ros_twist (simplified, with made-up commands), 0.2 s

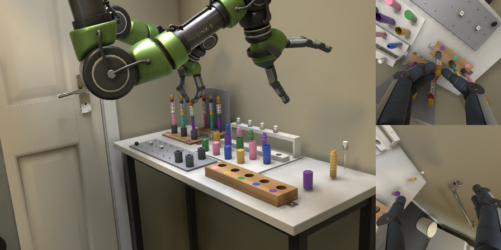R 578 -349 300, 78 -24 -58, 47 -39 79, 126, tips 0 -75 146, 12 74 147, -12 74 147. L 652 224 167, 1 -1 -100, -48 88 -1, 12, tips 0 15 145, 12 -14 147, -12 -14 147. Base. Camera -174 -952 416, 55 80 -24, 81 -58 -7

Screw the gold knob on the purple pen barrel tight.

right_twist: {linear: {x: 0.000, y: 0.000, z: 0.000}, angular: {x: 0.00, y: 0.00, z: 0.00}}
right_gripper: {position: 0.126}
right_thumb: {thumb_x: 0.000, thumb_y: 0.000, thumb_z: 0.000}
right_index: {index_x: 0.000, index_y: 0.000, index_z: 0.000}
right_middle: {middle_x: 0.000, middle_y: 0.000, middle_z: 0.000}
left_twist: {linear: {x: -0.002, y: 0.001, z: -0.001}, angular: {x: -0.01, y: 0.04, z: 0.59}}
left_gripper: {position: 0.012}
left_thumb: {thumb_x: 0.000, thumb_y: 0.000, thumb_z: 0.000}
left_index: {index_x: 0.000, index_y: 0.000, index_z: 0.000}
left_middle: {middle_x: 0.000, middle_y: 0.000, middle_z: 0.000}
cmd_vel: {linear: {x: 0.000, y: 0.000}, angular: {z: 0.00}}
